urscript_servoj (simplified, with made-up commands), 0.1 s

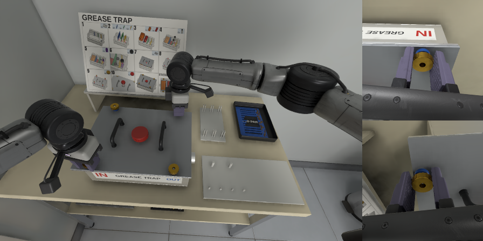R joints 84 -8 -92 58 85 -86 161, 562 134 179, 0 0 -100, -100 9 0, 28. L joints 65 82 -75 122 82 -83 -162, 384 418 180, 0 0 -100, 37 93 0, 27. Torso joints 381. Base. Camera 128 222 615, 65 -15 -75, -17 -98 6
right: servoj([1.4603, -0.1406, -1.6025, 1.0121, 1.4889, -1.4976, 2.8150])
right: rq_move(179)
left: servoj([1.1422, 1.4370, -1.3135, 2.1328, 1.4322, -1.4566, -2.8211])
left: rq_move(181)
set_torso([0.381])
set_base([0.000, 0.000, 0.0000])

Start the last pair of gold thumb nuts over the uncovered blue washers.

right: servoj([1.4582, -0.1406, -1.6017, 1.0121, 1.4868, -1.4974, 2.8342])
right: rq_move(255)
left: servoj([1.1402, 1.4368, -1.3140, 2.1326, 1.4306, -1.4549, -2.8399])
left: rq_move(254)
set_base([0.000, 0.000, -0.0002])
